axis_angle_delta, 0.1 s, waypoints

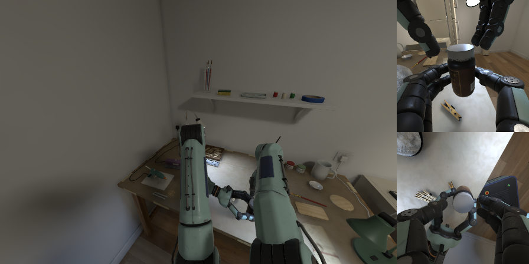R 419 371 194, 0 -1 -100, -41 -91 0, 67, tips 0 -46 177, 15 44 178, -15 44 178. L 412 376 123, 66 -72 -21, -74 -68 0, 49, tips 0 35 176, 15 -36 178, -15 -36 178. Camera 5 86 785, 33 83 -45, 93 -38 0

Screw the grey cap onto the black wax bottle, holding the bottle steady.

right position: 0.0 0.0 4.6; rotation: 0.42 -0.15 0.89 0.5; gripper: 8.0; thumb: 0.0 -0.6 0.0; index: 0.0 0.7 0.0; middle: 0.0 0.7 0.0
left position: 0.8 1.9 0.0; rotation: 0.23 -0.56 -0.80 0.3; gripper: 3.4; thumb: 0.0 -2.3 -0.7; index: 0.0 2.2 -0.6; middle: 0.0 2.1 -0.5
